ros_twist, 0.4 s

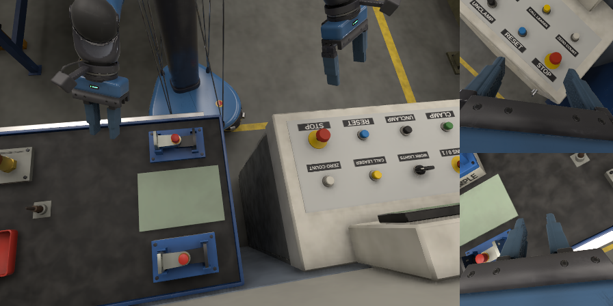R 441 -333 132, 54 -36 -76, -55 -83 0, 33. L 511 244 194, 61 22 -76, 34 -94 0, 94. Base. Camera 721 -206 676, -23 20 -95, 39 92 10

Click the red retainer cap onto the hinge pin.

right_twist: {linear: {x: -0.022, y: -0.073, z: -0.001}, angular: {x: 0.01, y: 0.02, z: -0.02}}
right_gripper: {position: 0.033}
left_twist: {linear: {x: 0.000, y: 0.000, z: 0.000}, angular: {x: 0.00, y: 0.00, z: 0.00}}
left_gripper: {position: 0.094}
cmd_vel: {linear: {x: 0.000, y: 0.000}, angular: {z: 0.000}}
